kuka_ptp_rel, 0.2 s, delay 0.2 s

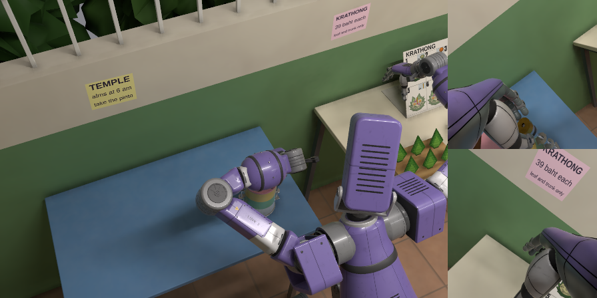R joints 13 114 34 80 108 -67 4, 544 -466 295, 0 0 -100, 100 0 0, 96, tips 15 -12 123, 21 106 124, 4 106 125, -13 107 122. L joints 153 41 -100 133 74 -81 91, 453 67 183, 0 -1 -100, -100 5 0, 32, tips 15 -24 124, 24 -70 125, 6 -71 125, -10 -40 66. Torso joints 302. Base. Camera -338 601 1502, 57 -23 -79, -40 -92 -2

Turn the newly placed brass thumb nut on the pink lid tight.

R: PTP_REL {A1 -0.15, A2 0.05, A3 0.02, A4 -0.15, A5 0.09, A6 0.06, A7 -0.10}
L: PTP_REL {A1 -0.04, A2 -0.08, A3 -0.02, A4 -0.11, A5 -0.01, A6 0.01, A7 -0.03}
L: GRIP(31.7)
